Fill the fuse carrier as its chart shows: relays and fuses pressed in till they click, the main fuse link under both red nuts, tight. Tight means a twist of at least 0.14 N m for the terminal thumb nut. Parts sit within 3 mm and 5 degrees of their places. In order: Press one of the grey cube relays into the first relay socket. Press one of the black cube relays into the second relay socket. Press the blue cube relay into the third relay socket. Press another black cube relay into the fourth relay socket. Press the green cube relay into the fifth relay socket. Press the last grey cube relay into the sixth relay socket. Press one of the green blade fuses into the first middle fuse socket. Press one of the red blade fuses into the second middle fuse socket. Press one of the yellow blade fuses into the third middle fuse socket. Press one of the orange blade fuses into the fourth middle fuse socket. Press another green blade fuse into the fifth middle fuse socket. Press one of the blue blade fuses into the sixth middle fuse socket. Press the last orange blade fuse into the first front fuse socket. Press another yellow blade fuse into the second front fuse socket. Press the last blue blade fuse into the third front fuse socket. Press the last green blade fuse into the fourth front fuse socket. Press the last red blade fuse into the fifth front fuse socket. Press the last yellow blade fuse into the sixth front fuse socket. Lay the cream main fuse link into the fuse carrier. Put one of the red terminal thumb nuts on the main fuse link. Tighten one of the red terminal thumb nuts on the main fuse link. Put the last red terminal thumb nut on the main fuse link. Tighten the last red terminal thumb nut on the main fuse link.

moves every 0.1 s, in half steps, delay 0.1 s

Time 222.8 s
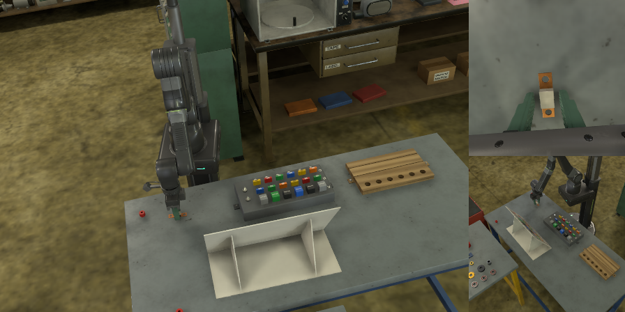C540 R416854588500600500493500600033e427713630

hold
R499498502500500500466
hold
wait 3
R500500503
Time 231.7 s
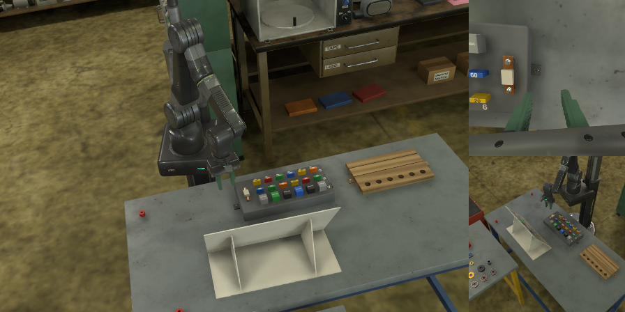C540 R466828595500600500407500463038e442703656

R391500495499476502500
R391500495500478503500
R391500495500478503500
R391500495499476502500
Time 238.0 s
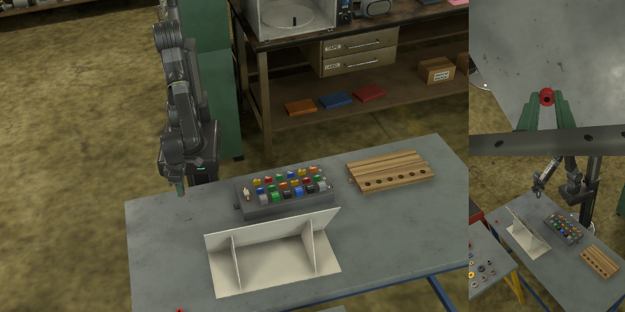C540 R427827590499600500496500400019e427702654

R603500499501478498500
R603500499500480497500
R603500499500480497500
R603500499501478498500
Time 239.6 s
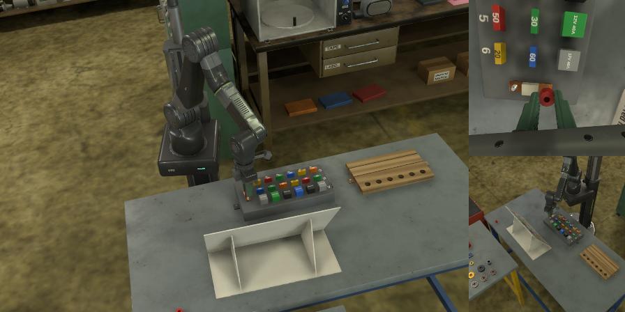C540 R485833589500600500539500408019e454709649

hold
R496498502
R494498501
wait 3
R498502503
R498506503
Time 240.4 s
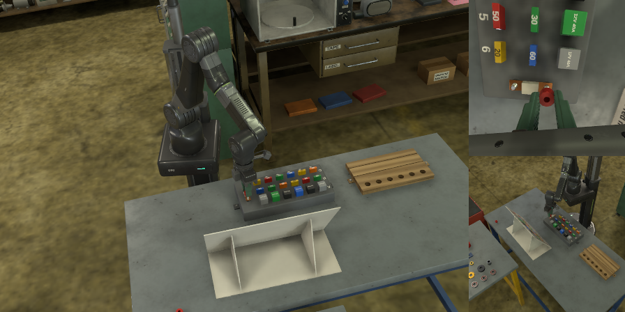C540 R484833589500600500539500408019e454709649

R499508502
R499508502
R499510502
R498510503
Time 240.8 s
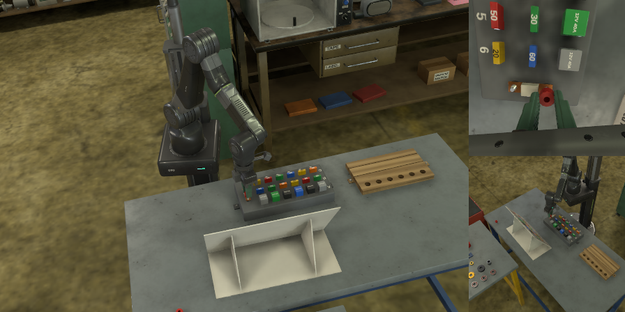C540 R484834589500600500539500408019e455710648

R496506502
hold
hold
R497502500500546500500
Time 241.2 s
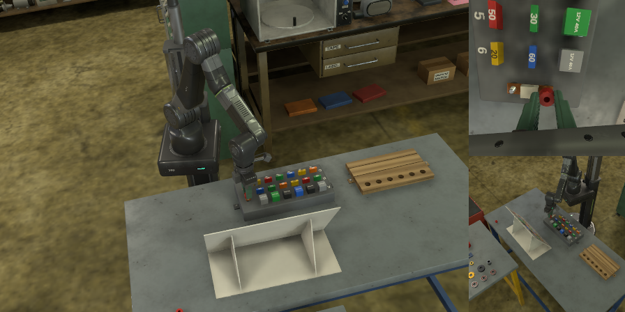C540 R484836589500600500539500408019e455710647

R499502502500592500500
R499502502500612500500
R497502500500612500500
R497502500500612500500
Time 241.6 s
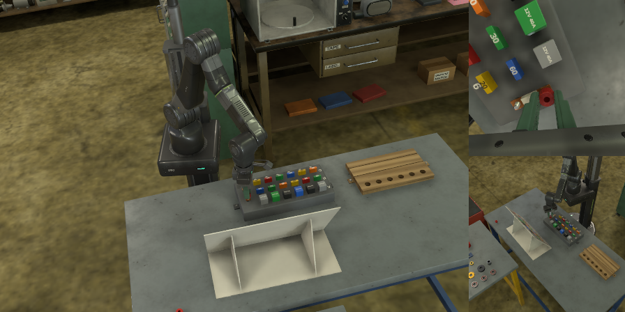C540 R484836589500600500476500403019e455710647

R497502500500614500500
R497502500500614500500
R497502500500614500500
R497502500500614500500
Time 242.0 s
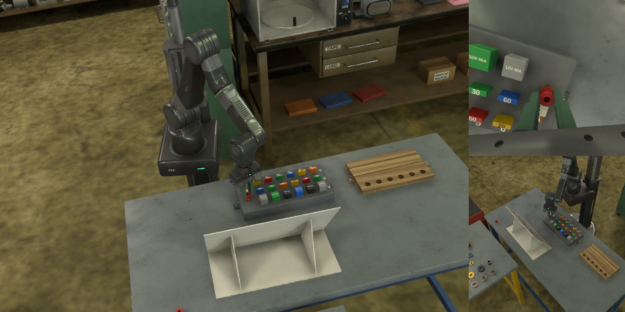C540 R484836589500600500412500452019e455710647

R497502500500612500500
R497502500500612500500
R497502500500614500500
R497502500500614500500
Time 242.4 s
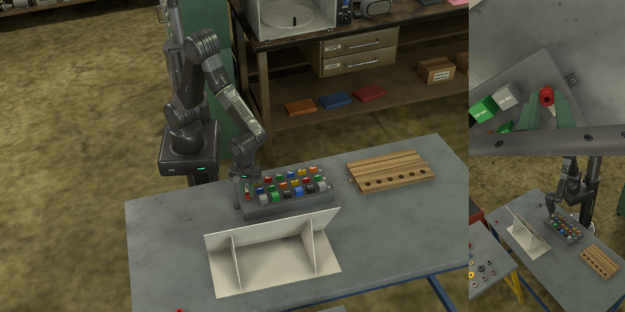C540 R484836589500600500405500532019e456710647

R497502500500614500500
R497500500500612500500
R497500500500612500500
R497500500500614500500
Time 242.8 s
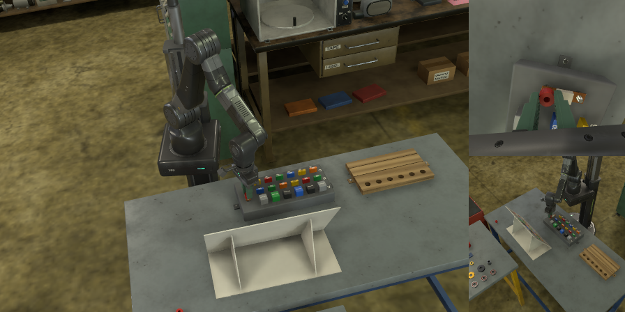C540 R484836589500600500450500587019e456710647

R497500500500612500500
R496500502500612500500
R496500502500604500500
R496500502500566500500
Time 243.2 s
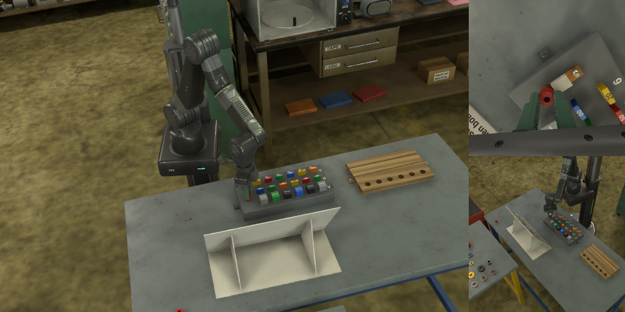C540 R484836589500600500541500591019e455710647

hold
hold
R496500502500500500500
hold
R496500502499500502515
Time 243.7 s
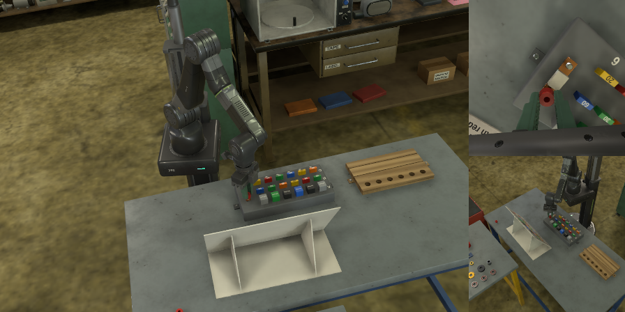C540 R484836589500600500558500582019e455710647

R496500502499498502511
R496500502500498500500
hold
hold
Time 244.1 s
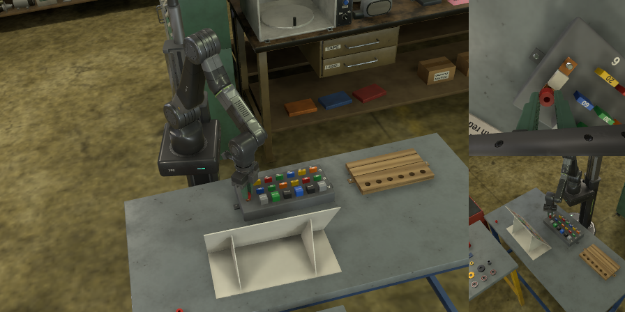C540 R484836589500600500558500582025e455710647

hold
R500500500500496500500
R499500502500484500500
R499502502500466500500
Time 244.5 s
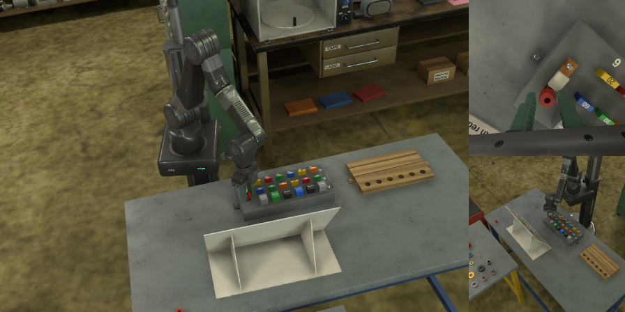C540 R484836589500600500556500583030e456710647

R499502502500434500500
R499500502500408500500
R497498500500394500500
R497498500500392500500
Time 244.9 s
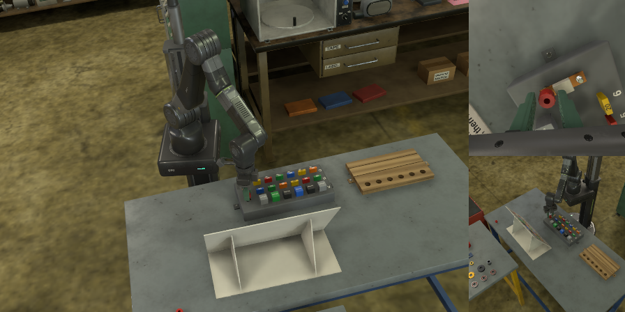C540 R484837589500600500505500600030e456711647

R497498500500392500500
R498500503500392500500
R498500503500390500500
R499498502500390500500
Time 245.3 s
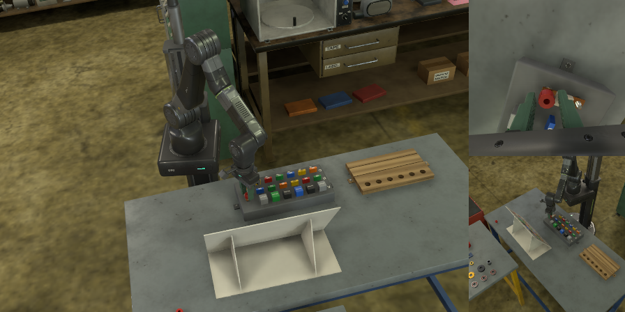C540 R484837589500600500432500573030e456711647

R499498502500392500500
R497498500500392500500
R497498500500392500500
R499498502500392500500
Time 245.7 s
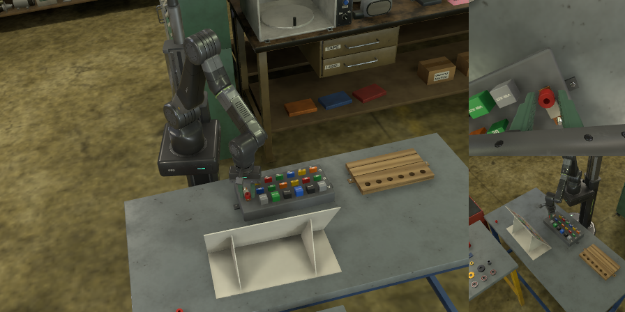C540 R484837589500600500400500501030e456711647

R499498502500392500500
R499498502500390500500
R496500502500390500500
R496500502500392500500
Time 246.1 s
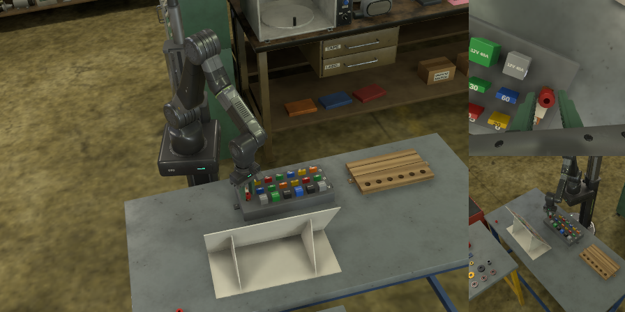C540 R484836589500600500431500428030e456711647

R499498502499392502500
R499498502499392502500
R499498502500392500500
R497498500500392500500
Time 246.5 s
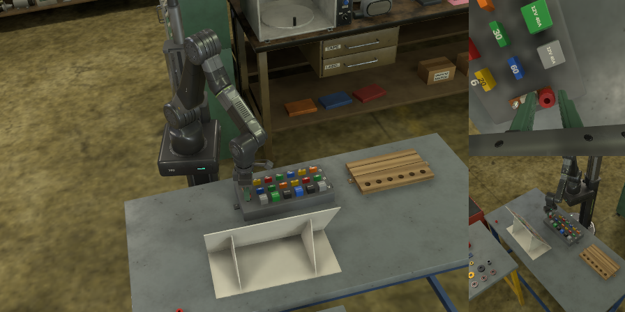C540 R484837589500600500504500400030e456711647

R497498500500392500500
R498500503500390500500
R499500502500390500500
R499498502500392500500
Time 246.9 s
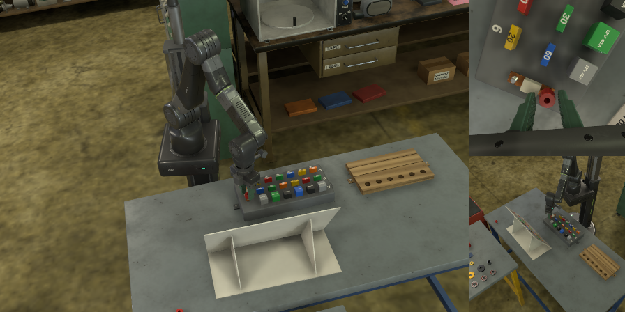C540 R484837589500600500575500434030e456711647

R497498500500392500500
R497498500500392500500
R499498502500392500500
R499498502500398500500
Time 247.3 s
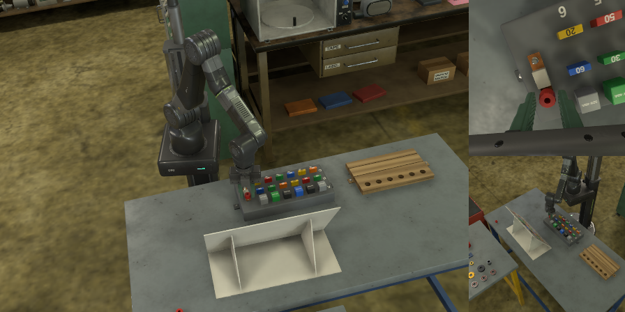C540 R484837589500600500600500508030e456711647

R498498503500436500500
R496500502500476500500
hold
R499498502500500500470
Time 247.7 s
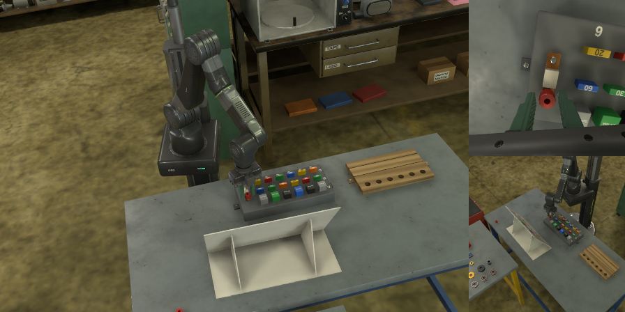C540 R484837589499600500589501546030e456711647

R499498502
hold
hold
hold
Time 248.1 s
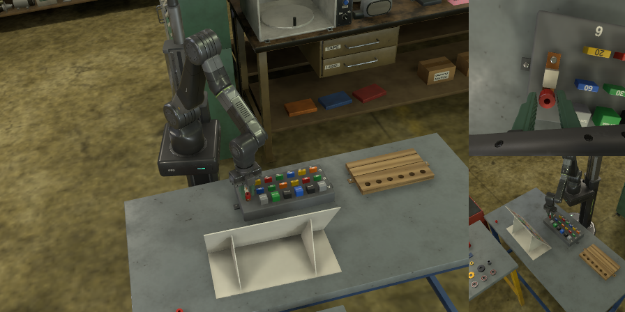C540 R484837590499600500589501546021e456711647

hold
R497498500498508499500
R497498500498546499500
R497498500500588500500
R497498500500608500500
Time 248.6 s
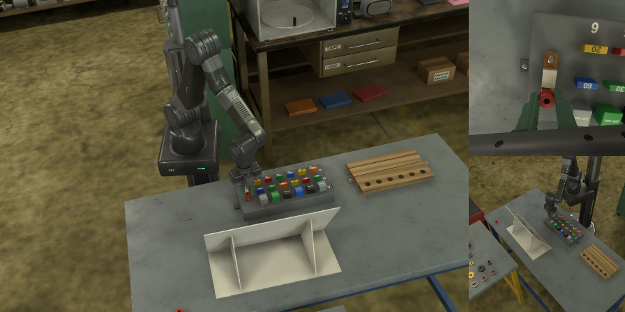C540 R484837590500600500594500533020e456711647

R497498500500612500500
R497498500498612499500
R497498500498610499500
R497498500500610500500
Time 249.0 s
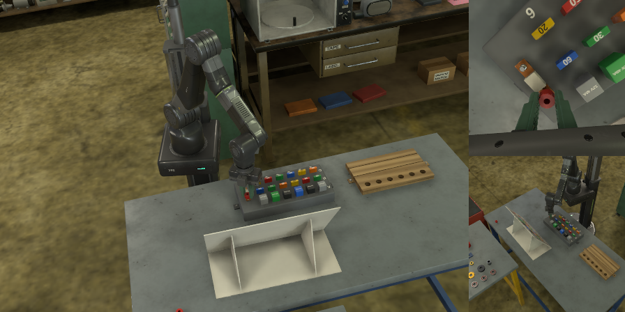C540 R484837590500600500593500463020e456711647

R497498500500612500500
R497498500500612500500
R497498500500612500500
R496498502498612499500
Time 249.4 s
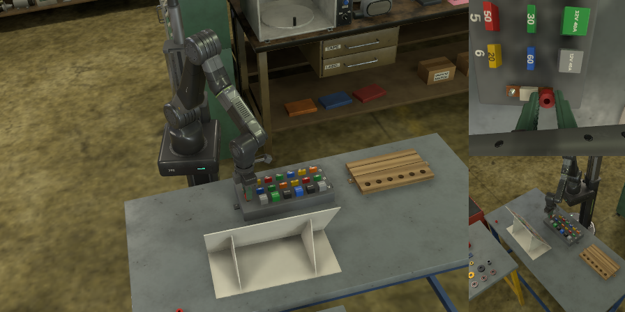C540 R484837589500600500526500403020e456711647

R496498502498612499500
R496498502500610500500
R496498502500610500500
R496498502500612500500
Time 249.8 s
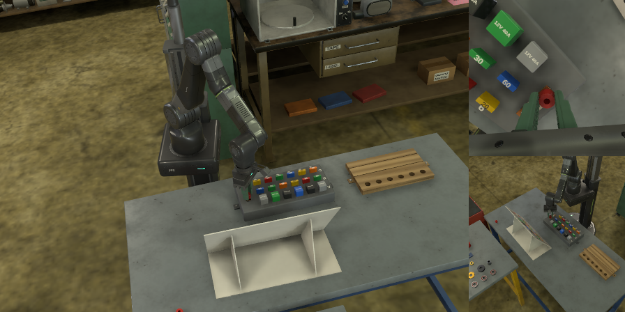C540 R484837589500600500455500410020e456711647

R496498502500612500500
R496498502500612500500
R496498502500612500500
R496498502500612500500
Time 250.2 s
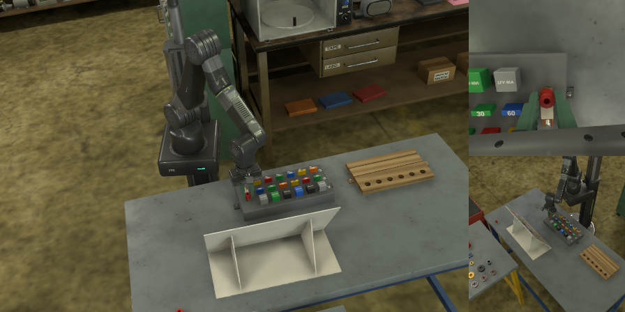C540 R484837589500600500402500482020e456711647

R496498502500610500500
R496498502500610500500
R498496503500612500500
R499496502500612500500
